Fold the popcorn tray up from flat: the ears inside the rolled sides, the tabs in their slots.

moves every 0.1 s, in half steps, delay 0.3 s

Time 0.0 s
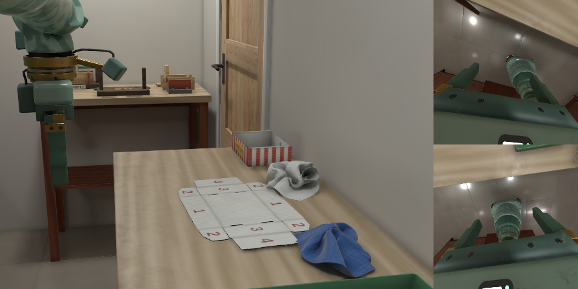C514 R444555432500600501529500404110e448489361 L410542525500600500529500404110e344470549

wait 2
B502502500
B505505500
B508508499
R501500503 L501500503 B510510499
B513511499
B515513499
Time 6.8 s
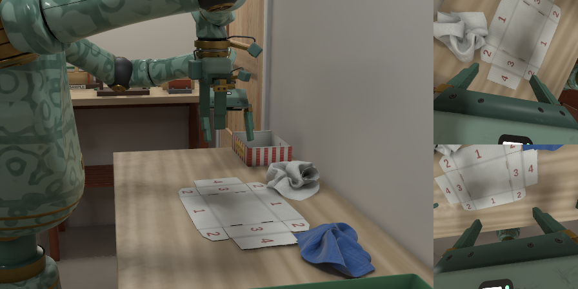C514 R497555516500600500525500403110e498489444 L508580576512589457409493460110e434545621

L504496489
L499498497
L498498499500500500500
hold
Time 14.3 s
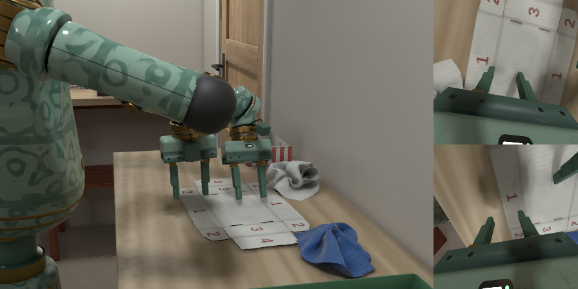C514 R486597522505600501597495525052e495535451 L519606542510590459403500475047e447554594

R490508494e493514492 L489510499
R490510494e497510494 L480510495
R488510493500502500500 L468510491
R488510493 L460510489
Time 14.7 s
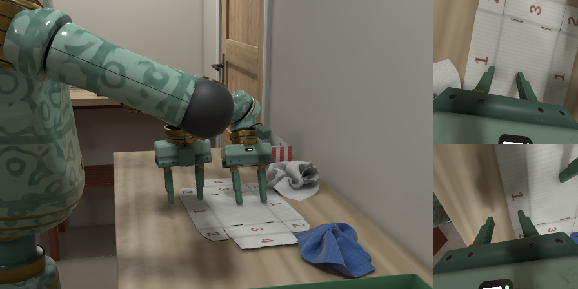C514 R484599521505600501597495525052e494537450 L519607542511590458403500475047e447554594

R488510493 L454510488
R487510495 L454510488
R487508495 L464510491
R490508494 L472510493
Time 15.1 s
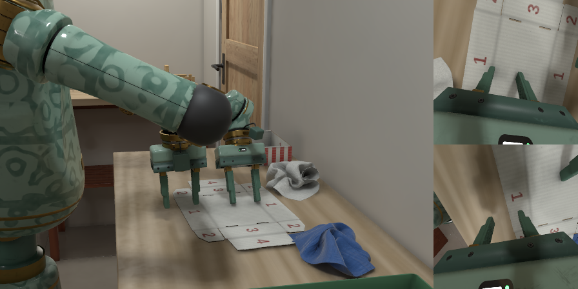C514 R481601520505600501597494524052e493539449 L515607541511590458403500475046e444556597

R494506494 L481510496
hold
hold
hold
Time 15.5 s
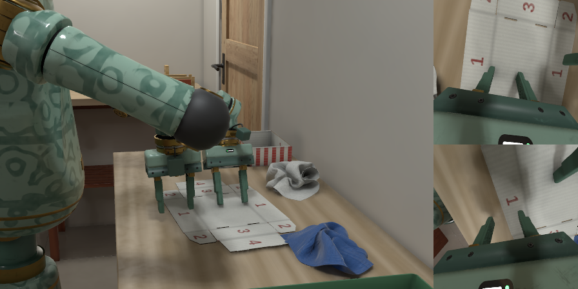C514 R479603519505600501597495524052e493540448 L508607539511590458403500475046e440559600

R518494489499498502500
R540490474 L494508499
R570486454501496503500 L494496499
R592482439500496504497 L495484497502502501506
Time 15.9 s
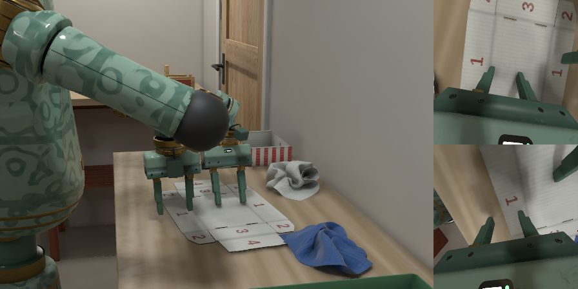C514 R479604518505600501597495524052e492540448 L507607539511590458403500475047e440559600

R601478431499496506500 L502482480500500500500
R606480431498494503500 L506490462500498500511
R609484442499494502500 L509496431500496500500
R611488455499496502500 L513496408500494500511
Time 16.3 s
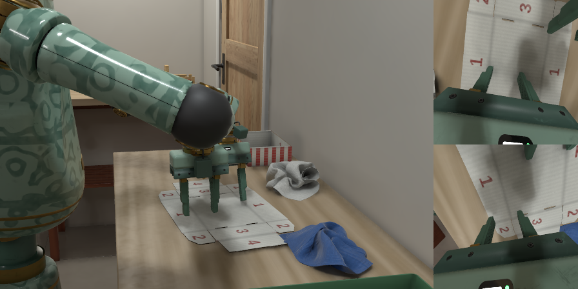C514 R495600508502600501596498527049e493536437 L507605538511591459403500476053e440558601

R617494472 L515498396500494500500
R619502489 L516498399500494500505
R604518499 L510498421
R583532503 L507498447501496498500
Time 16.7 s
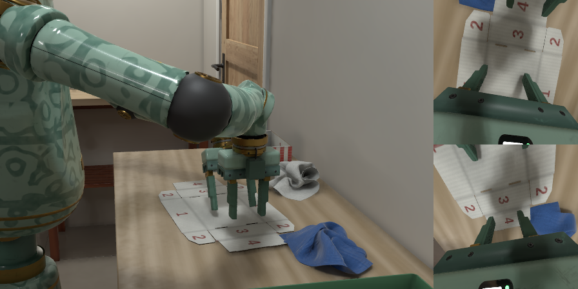C514 R518597496500600501595500530049e493532429 L509605523511591459404500472075e445558592

R550544505 L503508474
R525546505 L500518491
R509536505 L497522498
R502522505498500499485 L499520497
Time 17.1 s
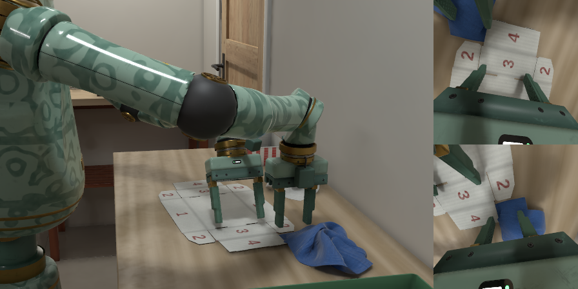C514 R539602495499600501595501530049e494533438 L512605507513591460405500470080e450557578

L498518499
R498512499500500500500
hold
R498512499500500500490
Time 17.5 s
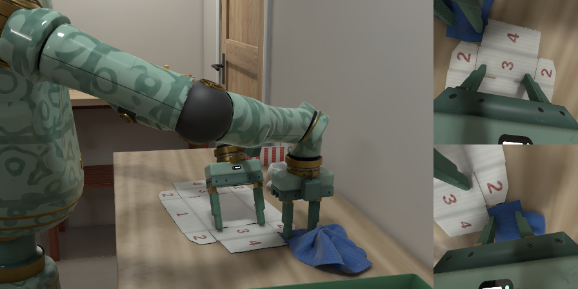C514 R541607496500600500595500530034e494536444 L512607507513590459405500469080e450558576

R498512499500500500490
R498512499499500502494
hold
hold
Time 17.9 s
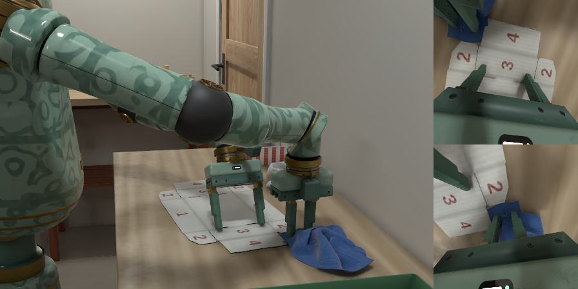C514 R541607496501600500595499530026e494536444 L512607507513590459405500469081e450558576

hold
R497510498500500500490
R497510498499500502490
R497510498499500502497
hold
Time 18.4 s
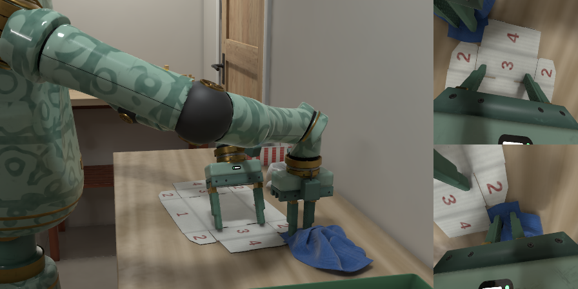C514 R541607496500600500595499530020e494536444 L512607507513590459405500469080e450558576

R497510498499500502497
hold
R498510499
hold
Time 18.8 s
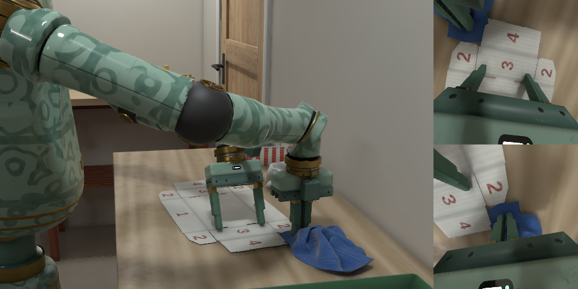C514 R541607496501600500595499530007e494537443 L512607507513590459405500469080e450558576

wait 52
R501506498
R505502498
R516498500
R527494501
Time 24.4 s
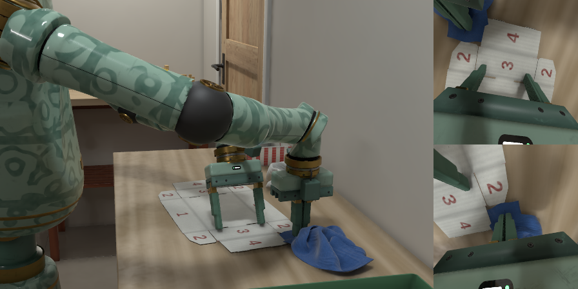C514 R541607496501600500595499531003e494536444 L512607507513590459405500469080e450558576

R536494502
R538498501
R532500500
R523500499
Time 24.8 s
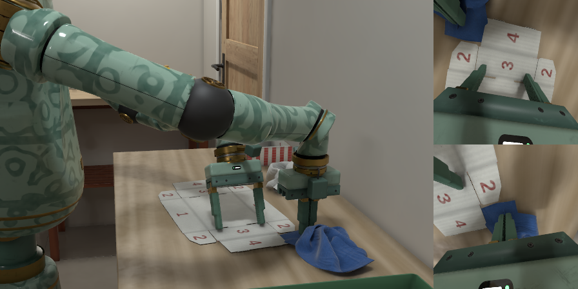C514 R545606496500600500595500531003e494536446 L512607507513590459405500469080e450558576

hold
hold
hold
hold
